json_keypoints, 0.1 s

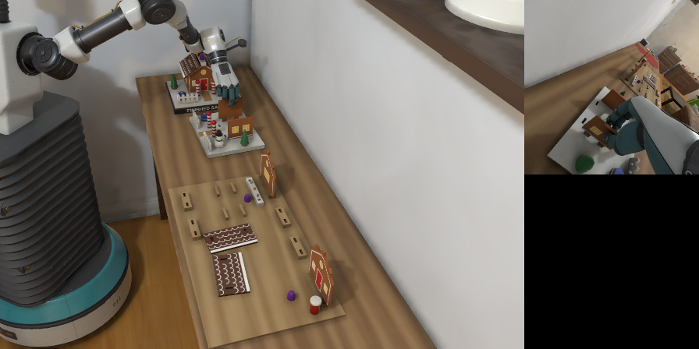R 434 -564 92, 0 -2 -100, -66 -75 1, 2, tips 15 37 124, 23 55 124, 6 53 125, -10 43 56, -22 42 51. Base. Camera -964 -1238 955, 74 29 -60, 39 -92 3
{"arm": {"points": [434.6, -562.1, 212.2, 441.2, -555.9, 92.1, 427.1, -572.1, 92.4], "thumb": [14.9, 37.5, 124.0], "index": [23.3, 55.0, 124.3], "middle": [5.7, 53.0, 125.5], "ring": [-9.8, 42.8, 55.7], "little": [-22.0, 42.1, 51.1]}, "base": [0.0, 0.0, 0.000]}

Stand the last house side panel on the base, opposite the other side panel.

{"arm": {"points": [434.4, -562.2, 211.2, 440.6, -557.0, 91.1, 427.4, -572.1, 91.4], "thumb": [14.0, 48.5, 120.0], "index": [22.3, 50.0, 122.3], "middle": [5.5, 45.3, 121.3], "ring": [-9.8, 43.0, 55.3], "little": [-21.7, 42.2, 51.2]}, "base": [0.0, -0.1, 0.000]}
